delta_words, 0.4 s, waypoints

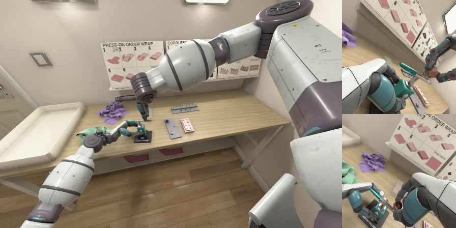R -149 417 487, -1 100 -2, -23 2 97, 14, tips 21 39 153, 30 78 154, 5 68 153. L -193 539 487, 97 26 5, 5 1 -100, 30, tips 21 -32 153, 29 -82 154, 6 -83 154. Camera 608, 0 64 77, 100 0 0

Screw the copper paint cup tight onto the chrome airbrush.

R left 2 cw 53 tipright 1 close 14t504515496i499488496m500499499 L down 1 near 1 ccw 1 close 15t503474493i500519494m500510497
